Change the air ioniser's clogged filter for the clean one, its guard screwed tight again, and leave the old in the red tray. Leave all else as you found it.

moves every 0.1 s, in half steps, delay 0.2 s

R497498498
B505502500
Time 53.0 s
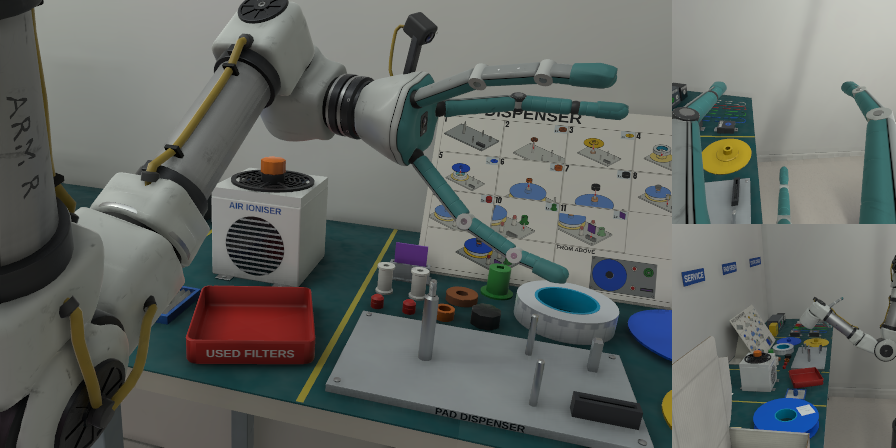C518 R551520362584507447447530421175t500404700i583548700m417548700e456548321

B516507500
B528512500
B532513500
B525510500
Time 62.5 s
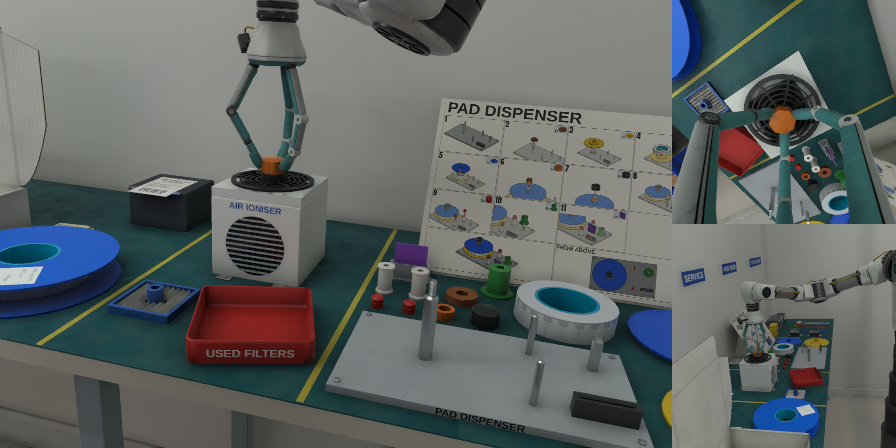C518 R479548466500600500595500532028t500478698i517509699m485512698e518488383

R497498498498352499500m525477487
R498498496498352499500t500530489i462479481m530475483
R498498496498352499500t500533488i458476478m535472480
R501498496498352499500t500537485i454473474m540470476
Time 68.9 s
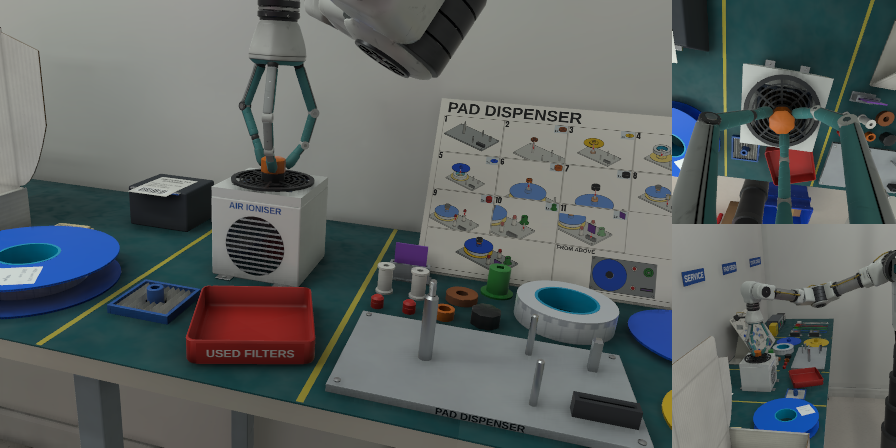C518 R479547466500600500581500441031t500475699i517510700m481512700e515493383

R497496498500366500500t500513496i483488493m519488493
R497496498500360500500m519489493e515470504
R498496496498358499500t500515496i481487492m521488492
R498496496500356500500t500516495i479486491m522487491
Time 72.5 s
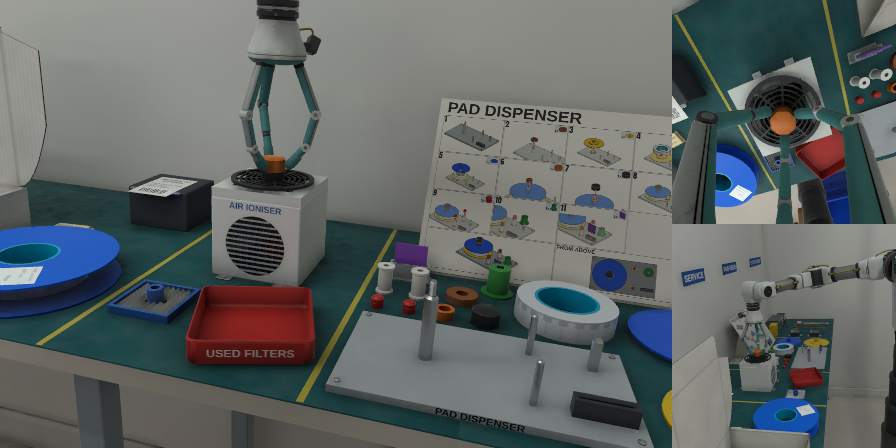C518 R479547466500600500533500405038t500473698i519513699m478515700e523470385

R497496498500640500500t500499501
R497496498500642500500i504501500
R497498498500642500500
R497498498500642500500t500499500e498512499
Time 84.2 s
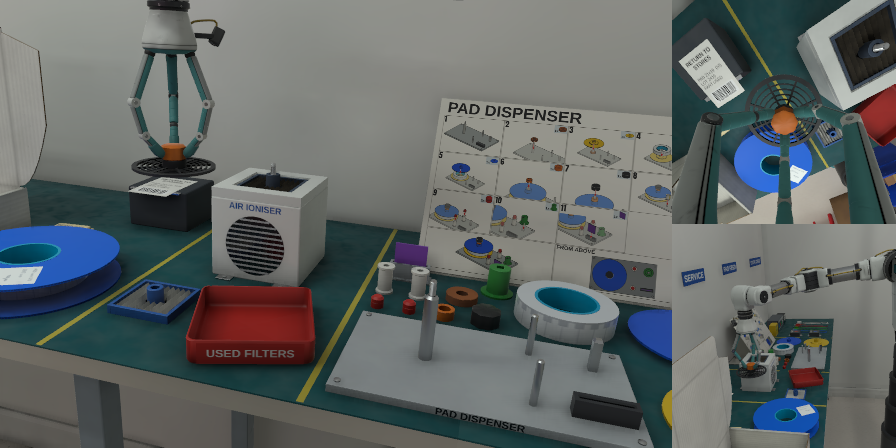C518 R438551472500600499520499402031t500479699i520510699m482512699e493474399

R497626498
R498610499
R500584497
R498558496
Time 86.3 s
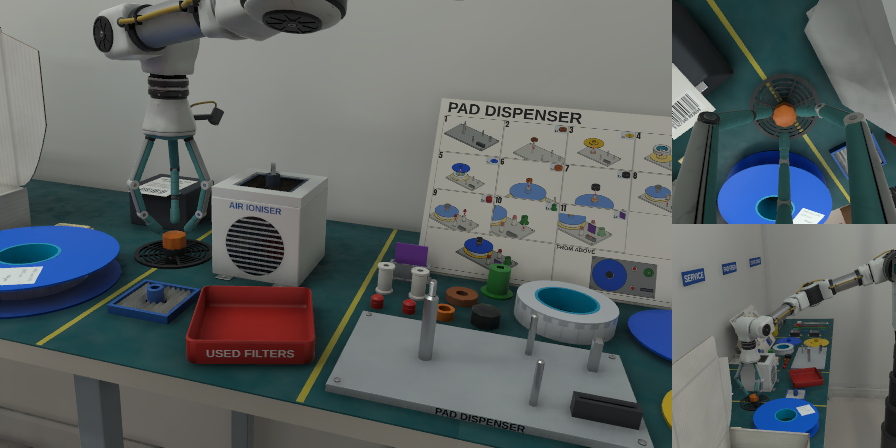C518 R438572472500600502518502402034t500476699i520511699m480512699e493482397

R518366483543500489500
R537372480542500491500
R570390480
R600414480508500499500
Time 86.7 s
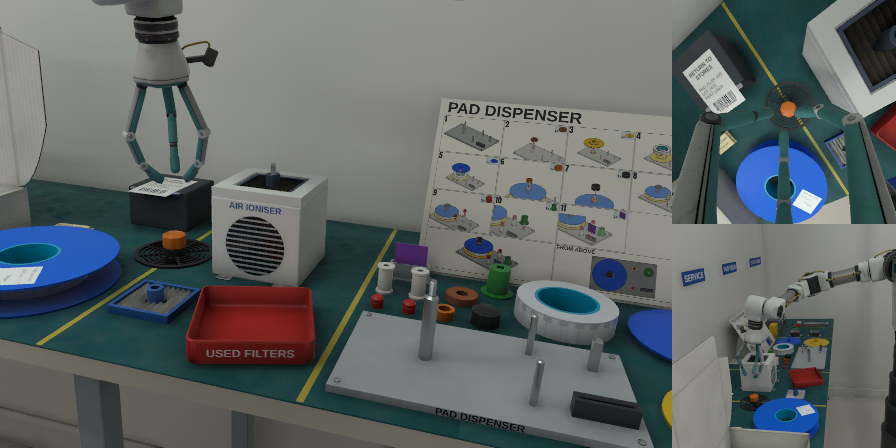C518 R439553472504598520518519403034t500476699i521512699m480512699e503475395

R622446481485500504500
R632472484468500506500
R634498485457500508500
R627518487454500508500
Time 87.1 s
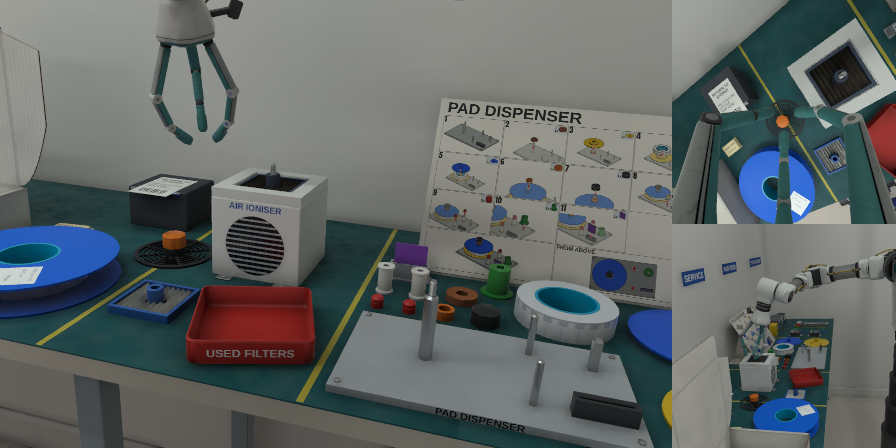C518 R453538470506596529518527406034t500476699i520512699m480512699e518468388

R601550488462500507500
R570576490474500505500t500502500i498499500m502499500e501524496
R539582491t500504500i496498500m504498500
R518568496t500504500
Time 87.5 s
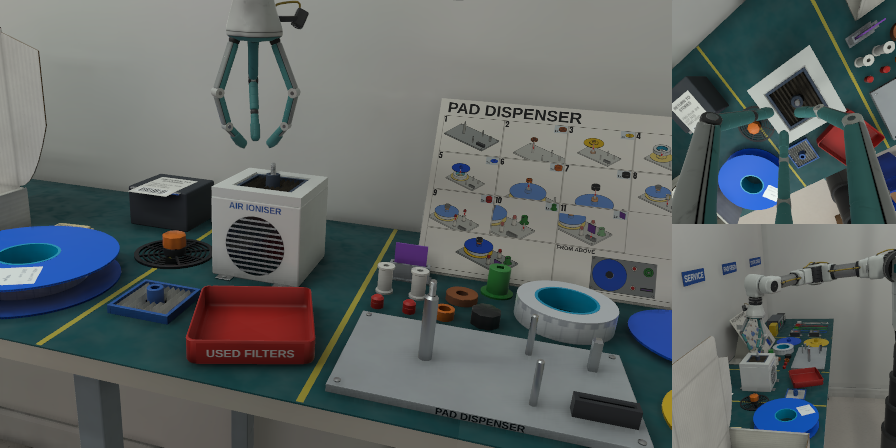C518 R475542466501600504517504402034t500476699i520512699m480512699e523468385

R504544498t500504500i497498500m504498500
Rt500504500i497498500m504498500
Rt500504500i497498500m504498500
R497500498t500504500i497498500m504498500
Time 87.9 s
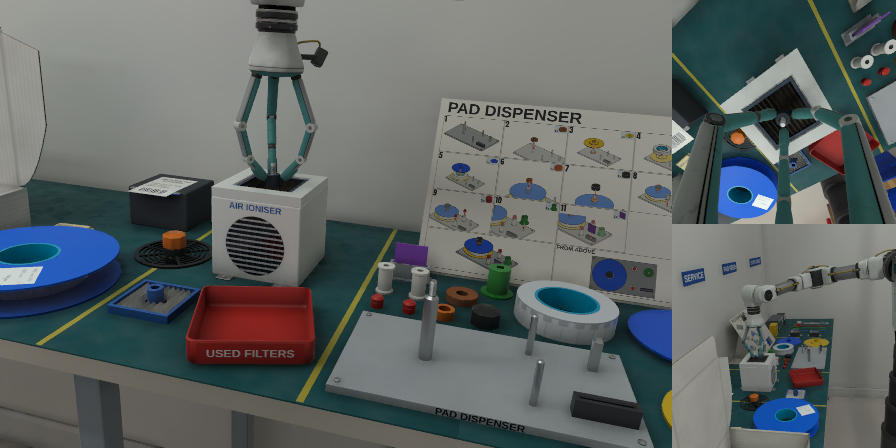C518 R479552465500600500517500402025t500481699i517510699m484509699e523471385

Rt500499500i497498500m499500500
Rt500499500i496498500m499500500
R497496498t500504499i497498499m504497499
R497484498t500509498i492495497m511494497
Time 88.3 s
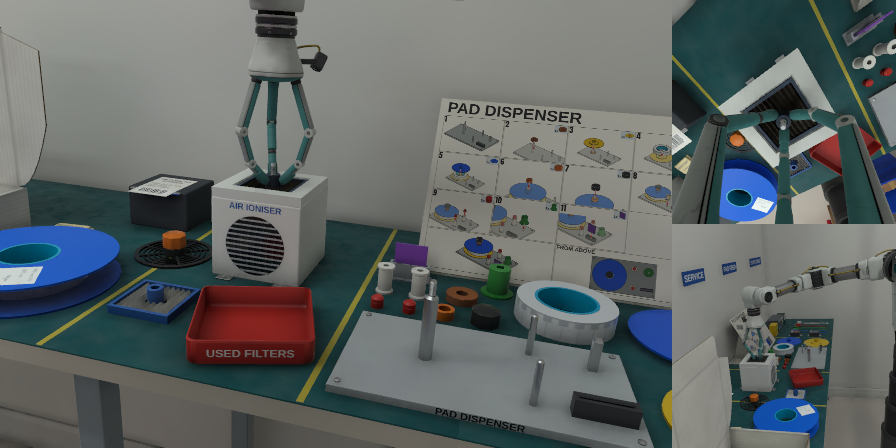C518 R479553465500600500517500402019t500483700i513508699m486508699e523471385

R497466498t500510497i490494496m512493496
R498436499
R498412493
R498404466
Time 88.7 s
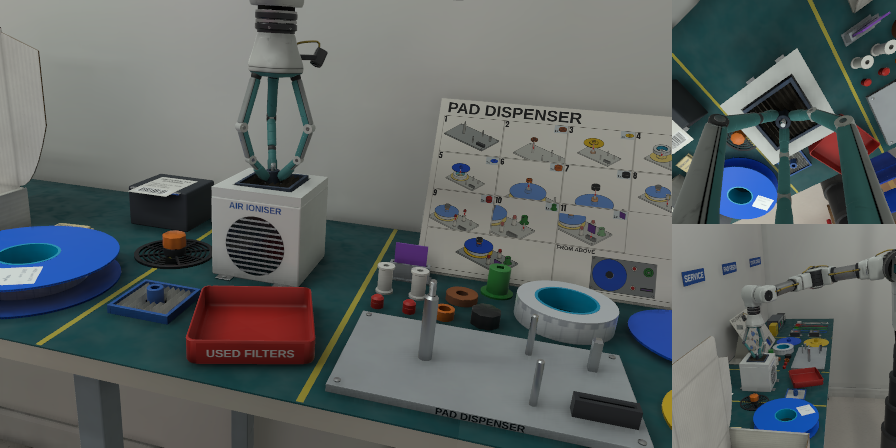C518 R479549465500600500517500402016t500485699i512507699m488508699e523469385

R500414430500498500500e552460464
R500438396500492500500e568474446
R502460374499488502500e575484433
R501480361497484500500e576494425
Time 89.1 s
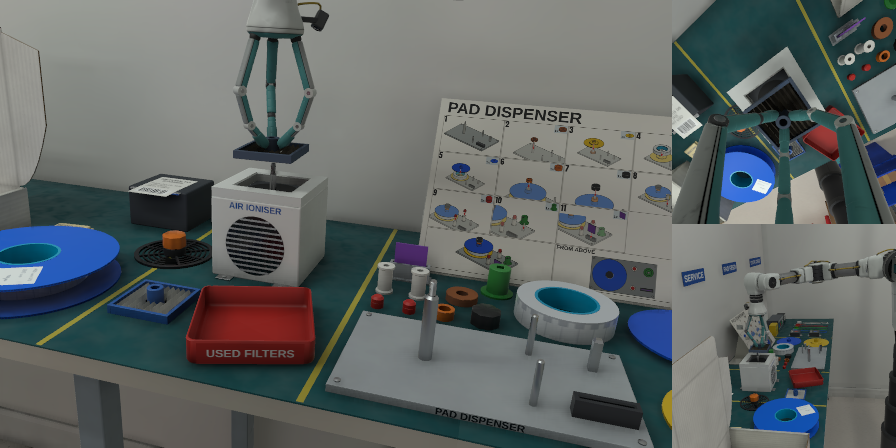C518 R479535457500600501519501402016t500485699i512507699m488508699e530463380

R501492358497480500500t500510497i488493495m513491495e574496421
R500502356498478499500t500511496i487492494m514490494
R499510357498476499500t500512496i486491494m515490494
R499530364497476500500
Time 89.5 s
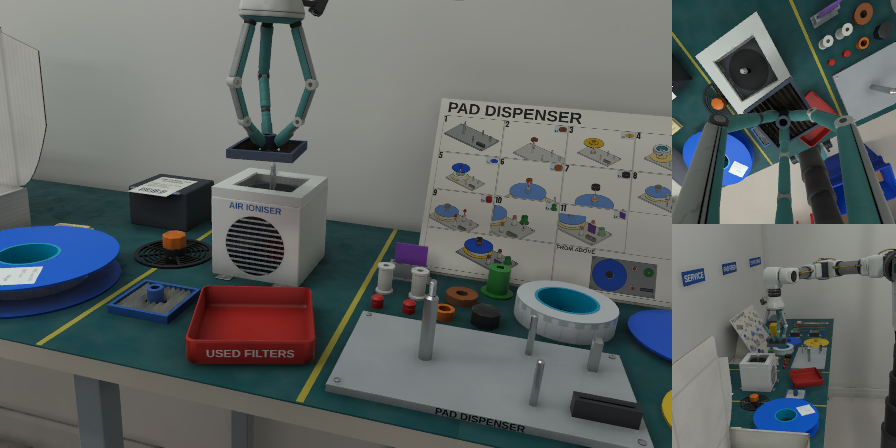C518 R479534435500600501528501404016t500485699i511507699m488508699e542462368

R499552374497476500500
R499582394497476500500
R498604419499478502500
R496622445497482500500t500508498i492494497m510492496
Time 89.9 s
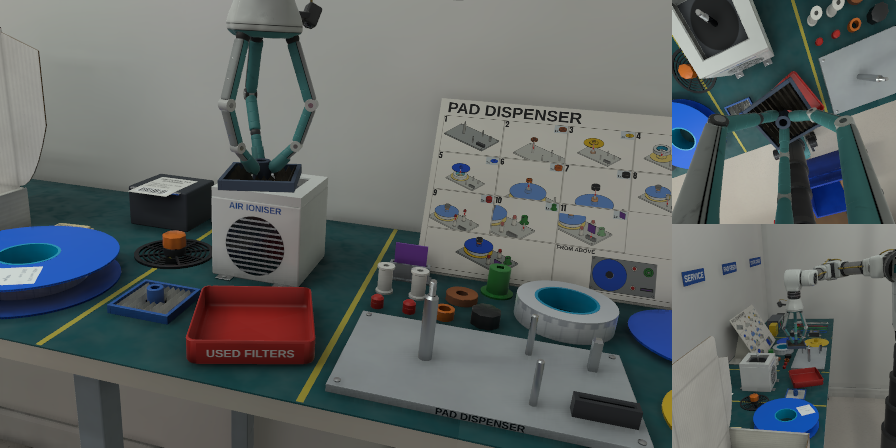C518 R480541415500600500541500409015t500485699i511507699m488508699e550466356

R497630468500486500500
R496626485500490500500e495554486
R498614493m510493496
R498578496
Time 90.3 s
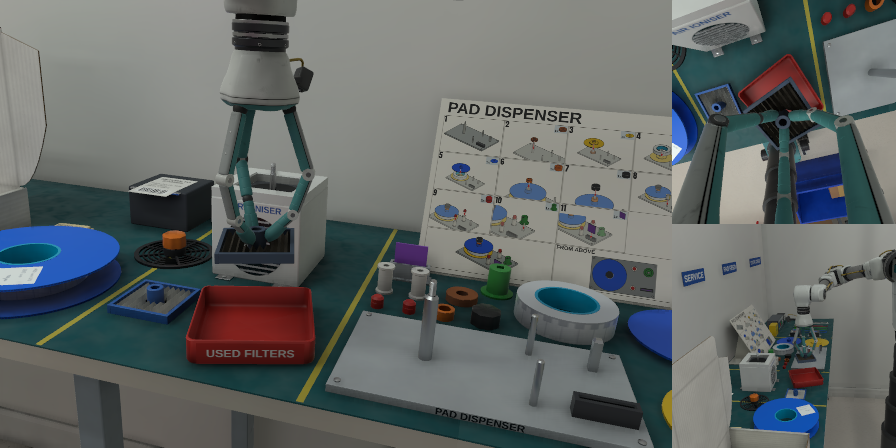C518 R480558408500600500548500412016t500485699i512507699m488507699e551474352

R497544498t500510497i491494497m511492496
hold
hold
R498498499
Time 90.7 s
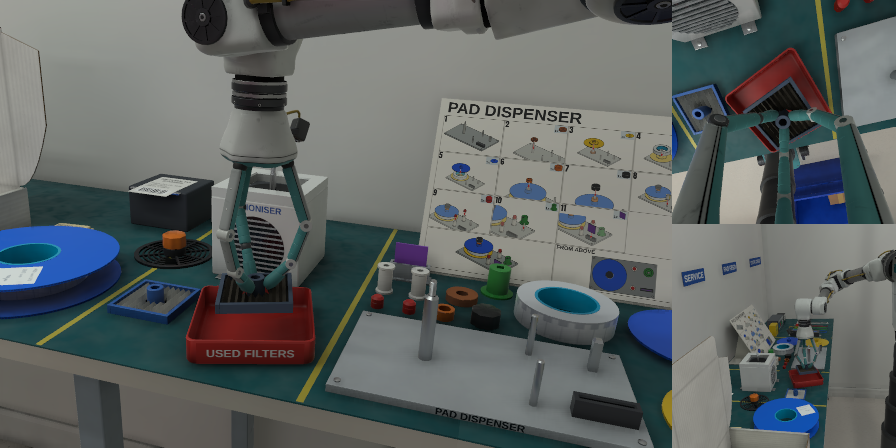C518 R480571408500600500550500413016t500485699i512507699m488507699e549480352

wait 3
Ri490494496m512492495
R500496500i490493496
hold
hold
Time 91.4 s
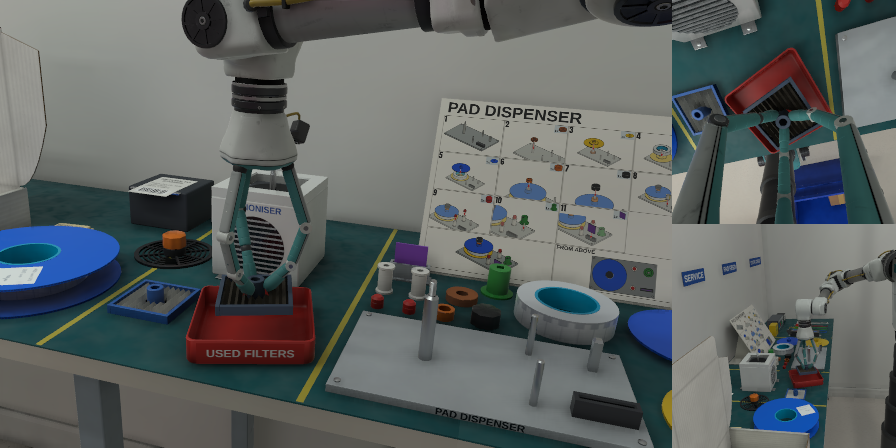C518 R480571408500600500550500413016t500485699i512507699m488508699e549480352

hold
R495522504
R492544507501500498500
R492558507
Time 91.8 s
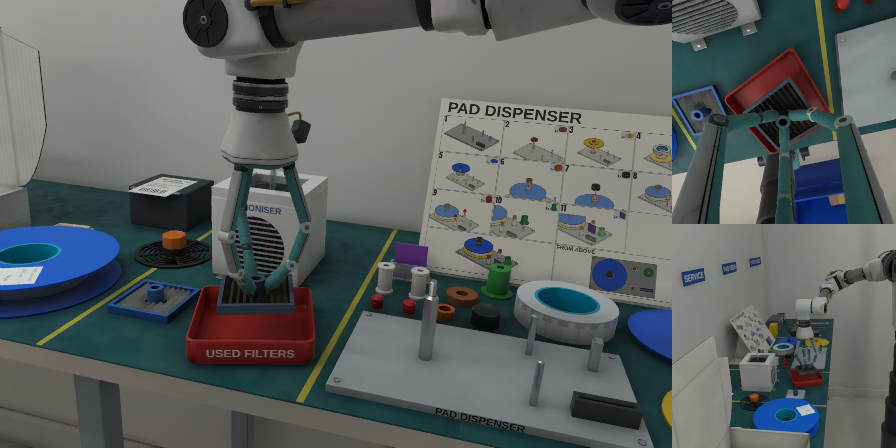C518 R480571408500600500550500413016t500485699i512507699m488508699e549480351

R494554505
R493544502
R496532499
R497520498
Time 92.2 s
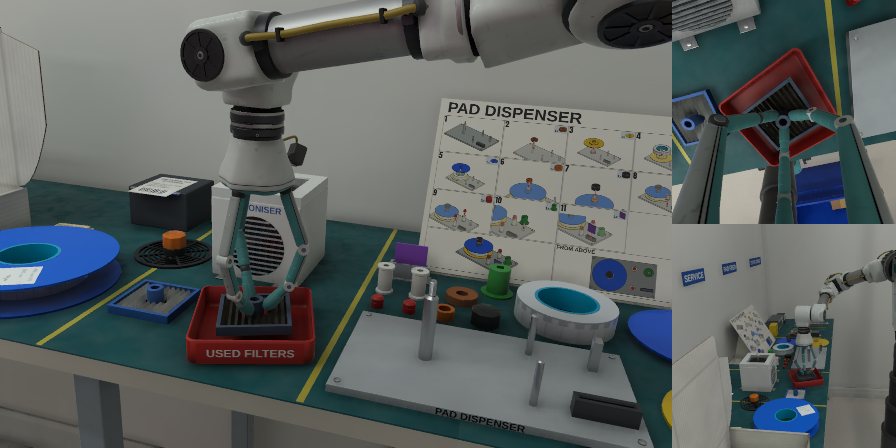C518 R479580409500600500550500413016t500485699i512507699m488508699e547484353

R498508499
R498502499
hold
Rt501511497i489494496m511491495
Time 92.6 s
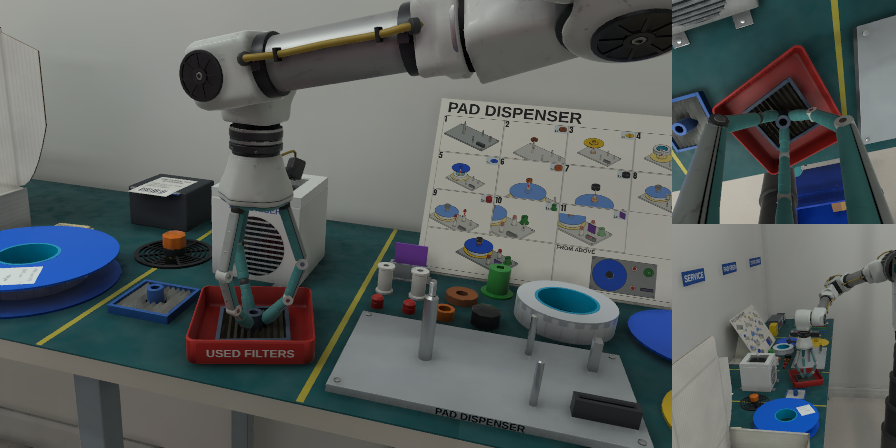C518 R479583409500600500550500413016t500485699i512507699m488508699e547486353

hold
Rt501508497i492496497m508493496
Rt500502499i497498499m503498499
R498498499500498500500t500499500i501500500m500501500
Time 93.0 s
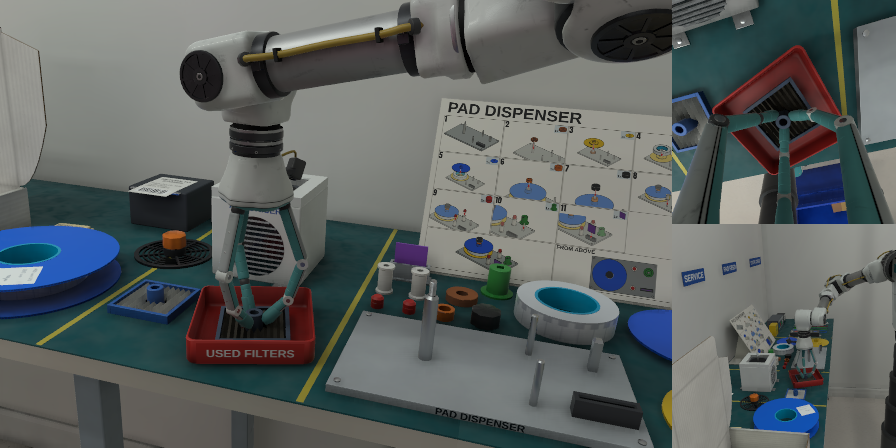C518 R479583410500600500550500413016t500485699i512507699m488508699e547486353

Rt500498500i502500500m499501500
R498496499500500500500t500498500i502501500m499501500
Rt500498500i502501500m498501500
R497492500500500500500t500495500i505503500m494503500
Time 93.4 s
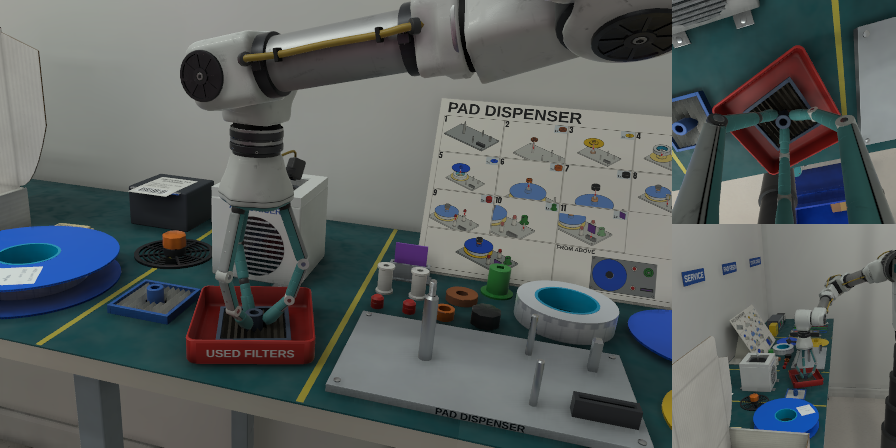C518 R479583409500600500550500414020t500482699i514508699m487509699e547486353

R496468499503502500500t500495500i505503500m494503500
R490440500504506501500i504503500
R467422508513514502500
R438422516522520507500i501501500m499500500
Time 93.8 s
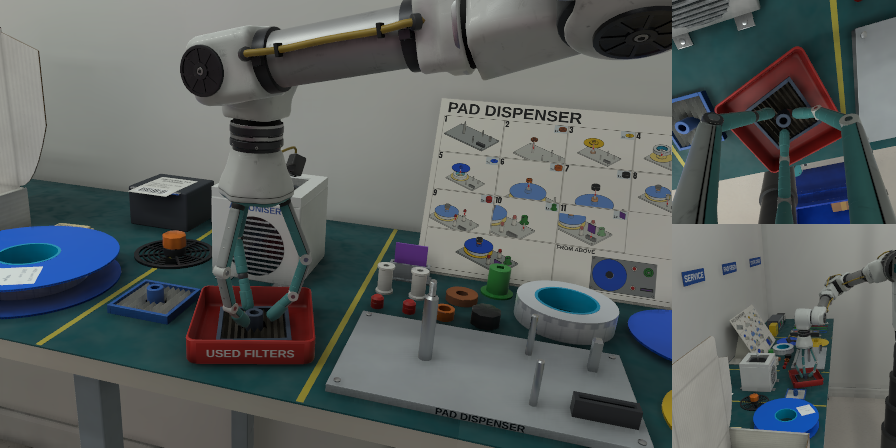C518 R479581410500600501550501413031t500477699i519511699m481512699e547486353

R412442524530526510500
R397466531534530511500
R390488530535532513500
R385500534534532515500
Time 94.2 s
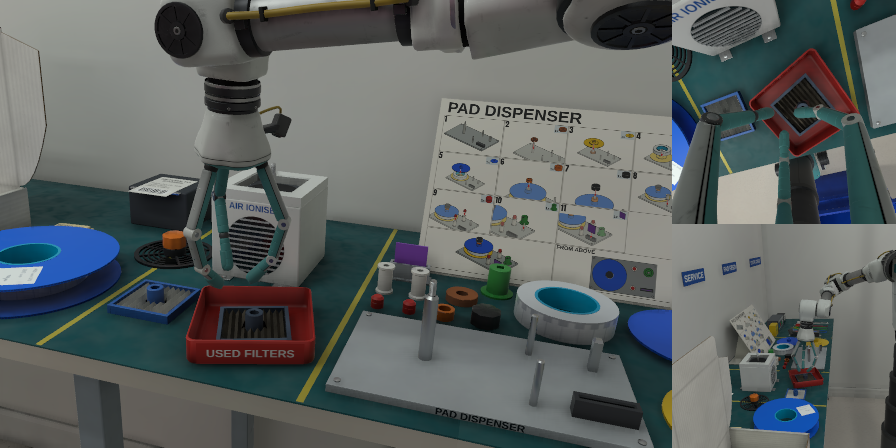C518 R470570413497599513539513409034t500477699i520512699m480512699e547484353

R385506534531528515500
R393506533528522513500
R423504523518514509500
R456502512511508506500
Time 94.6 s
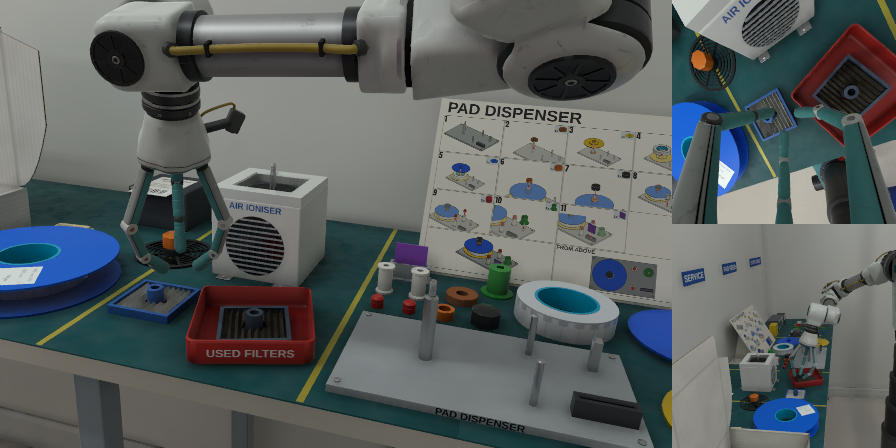C518 R452570420494595531522531408034t500477699i520512699m480512699e540494359

hold
hold
hold
hold
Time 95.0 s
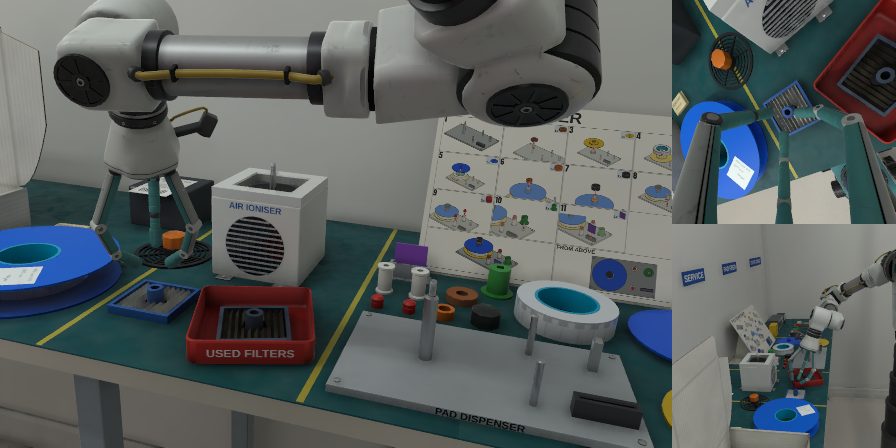C518 R445570423493593537517538409034t500477699i520512699m480512699e534500362

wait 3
R498500499
hold
hold
R495512506487500498500
R492524517475500494500
R490530523463500493500
